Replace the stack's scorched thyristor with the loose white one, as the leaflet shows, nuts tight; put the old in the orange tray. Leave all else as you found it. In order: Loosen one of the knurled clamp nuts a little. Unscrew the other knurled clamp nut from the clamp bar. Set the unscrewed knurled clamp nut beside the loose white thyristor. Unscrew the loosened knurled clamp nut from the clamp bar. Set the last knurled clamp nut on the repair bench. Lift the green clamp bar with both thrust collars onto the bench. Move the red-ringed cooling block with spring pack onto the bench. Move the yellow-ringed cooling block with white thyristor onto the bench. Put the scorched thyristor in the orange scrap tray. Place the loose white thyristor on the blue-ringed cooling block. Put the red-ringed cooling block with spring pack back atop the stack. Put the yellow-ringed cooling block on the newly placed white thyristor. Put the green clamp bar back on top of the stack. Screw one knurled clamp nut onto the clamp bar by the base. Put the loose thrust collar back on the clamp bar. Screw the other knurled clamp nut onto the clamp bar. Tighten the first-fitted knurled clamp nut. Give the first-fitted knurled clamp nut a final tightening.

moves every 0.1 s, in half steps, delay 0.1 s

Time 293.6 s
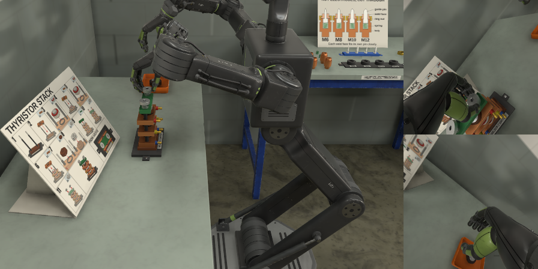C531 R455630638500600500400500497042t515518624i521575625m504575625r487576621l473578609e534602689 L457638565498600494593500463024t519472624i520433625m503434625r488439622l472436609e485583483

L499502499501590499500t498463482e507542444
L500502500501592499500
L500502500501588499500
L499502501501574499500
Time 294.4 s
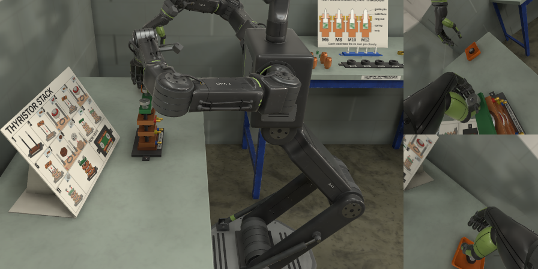C531 R455630638500600500400500497042t515518624i521575625m504575625r487576621l473578609e534602689 L457638565494600500507500400024t519473624i520433625m503435625r488439622l472436609e484602471

L499500501500546497500
L500500503501536499500t495463483
L500500503501524499500
L500500503500518500500t494463483e495498513
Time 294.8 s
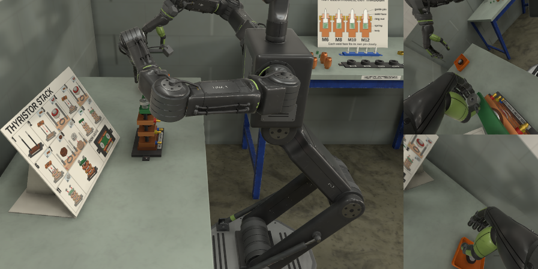C531 R455630638500600500400500497042t515518624i521575625m504575625r487576621l473578609e534602689 L457638565495600502481501402024t519472624i520433625m503435625r488439622l472436609e482606474

L498500504499516499500
L498500504499516499500
L501498499500500500500t493463482i500523491
hold
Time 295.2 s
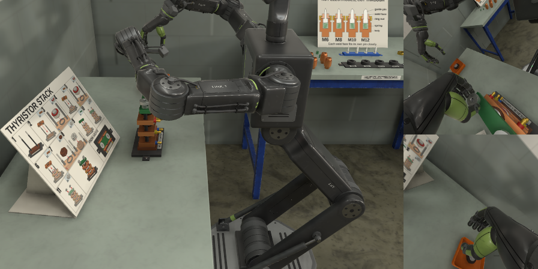C531 R455630638500600500400500497042t515518624i521575625m504575625r487576621l473578609e534602689 L457638565495600501473500404024t519472624i520433625m503435625r488439622l472436609e482606476

hold
Lt493463483
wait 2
Lt494465484i499522492
Lt495482494i500511497m501506498
L501496501t500501500i500499500m500499500
L501498501t500502500i500498500m500498500r500497500l500497500
Lt500504500i500496500m500495500r500495500l500495500
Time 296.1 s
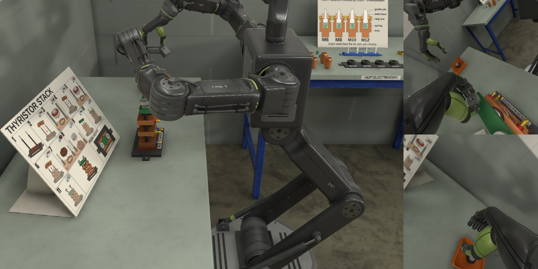C531 R455630638500600500400500497042t515518624i521575625m504575625r487576621l473578609e534602689 L457638565494600501476500403027t519475624i522432625m503433625r488439622l472436609e482605475

Lt498509500i500490500m500489500r500485500l500487500
Lt496509500i500492500m501491500r500488500l500488500
Lt496506500i499496500m501495500r500490500
Lt498501500
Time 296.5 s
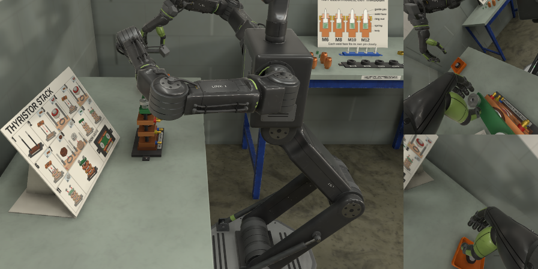C531 R455630638500600500400500497042t515518624i521575625m504575625r487576621l473578609e534602689 L457638565495600501476500403043t518482624i522424625m503424625r488426622l472425609e482605475

Lr500499500
hold
L501498499500496500500
L501500499500470500500
L500500500500442500500
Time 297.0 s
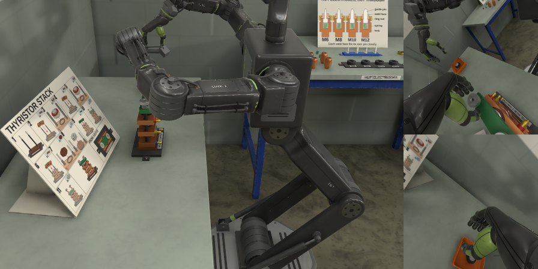C531 R455630638500600500400500497042t515518624i521575625m504575625r487576621l473578609e534602689 L457638565495600501479500402045t516483624i521424625m504423625r488423622l472422609e482605474

L500498500500432500500
L501498499501430501500e517452481
L503498500501428501500
L503496500501432501500
